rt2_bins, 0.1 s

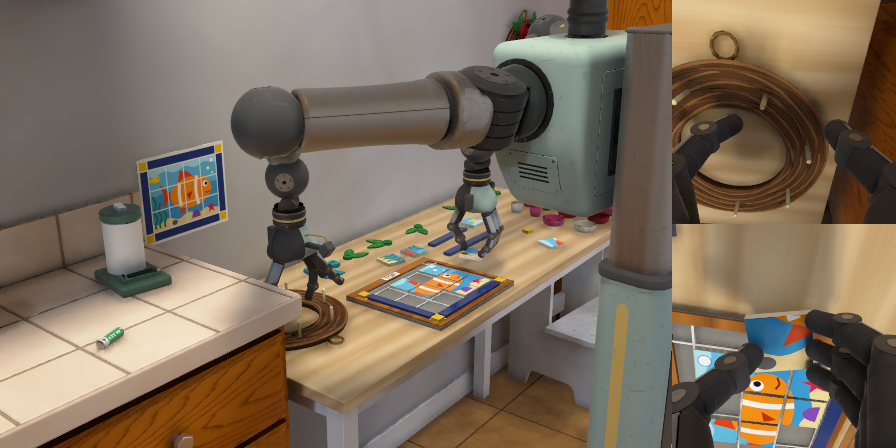R 384 -133 789, 1 0 -100, -93 -37 -1, 31, tips 0 -25 144, 23 24 146, 0 24 146, -23 24 147. L 380 385 821, 1 -2 -100, -12 99 -2, 60, tips 0 39 145, 23 -101 131, 0 -38 147, -23 -102 129. Base. Camera -686 1192 1410, 72 -62 -32, -66 -75 -3

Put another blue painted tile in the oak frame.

0 120 147 128 128 128 167 223 128 128 128 128 128 128 128 128 128 128 128 128 128 128 128 128 128 128 134 128 128 128 128 128 128 128 128 128 128 128 128 128 128 128
